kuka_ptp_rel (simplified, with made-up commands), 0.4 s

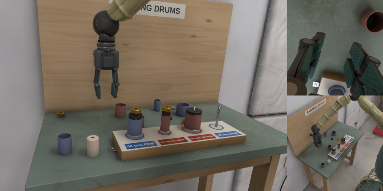R joints 129 16 25 92 -39 -50 57, 814 -162 984, -1 0 -100, -40 -91 0, 44. Torso joints 672. Camera 198 245 1180, 69 -67 -27, -68 -73 5

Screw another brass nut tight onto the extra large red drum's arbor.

PTP_REL {A1 -8.35, A2 -5.72, A3 3.82, A4 -16.48, A5 2.99, A6 -6.53, A7 -3.02}
